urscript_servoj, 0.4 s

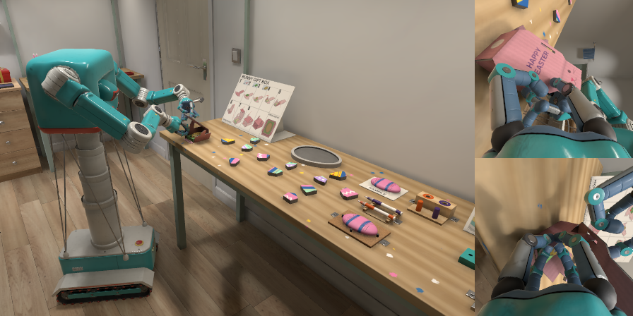R joints 50 21 -72 105 6 -61 111, 461 58 42, 66 48 -58, 75 -38 54, 1, tips 0 -8 122, 8 0 123, 0 7 122, -7 0 123. L joints 29 31 -26 99 -91 55 -16, 486 73 113, 21 -91 -36, 59 -18 78, 6, tips 0 0 124, 19 0 91, 0 -20 91, -19 0 90. Torso joints 434. Base. Camera 514 -1501 615, 12 90 -42, 99 -13 1
servoj([0.8783, 0.3733, -1.2522, 1.8323, 0.1016, -1.0707, 1.9366]) # right
rq_move(253) # right
set_thumb([0.000, -0.008, 0.122]) # right
set_index([0.008, 0.000, 0.123]) # right
set_middle([0.000, 0.007, 0.122]) # right
set_ring([-0.007, 0.000, 0.123]) # right
servoj([0.5146, 0.5492, -0.4466, 1.7194, -1.5856, 0.9652, -0.2819]) # left
rq_move(243) # left
set_thumb([0.000, 0.000, 0.124]) # left
set_index([0.019, 0.000, 0.091]) # left
set_middle([0.000, -0.020, 0.091]) # left
set_ring([-0.019, 0.000, 0.090]) # left
set_torso([0.434])
set_base([0.000, 0.000, 0.0000])

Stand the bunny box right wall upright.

servoj([0.8773, 0.3722, -1.2532, 1.8296, 0.1034, -1.0694, 1.9371]) # right
rq_move(255) # right
set_thumb([0.000, 0.003, 0.115]) # right
set_index([-0.009, 0.000, 0.113]) # right
set_middle([-0.001, -0.011, 0.110]) # right
set_ring([0.009, 0.000, 0.112]) # right
servoj([0.5228, 0.5313, -0.4155, 1.6414, -1.4982, 0.9902, -0.3764]) # left
set_thumb([0.000, 0.000, 0.123]) # left
set_ring([-0.020, 0.000, 0.091]) # left
set_base([0.000, 0.000, 0.0002])
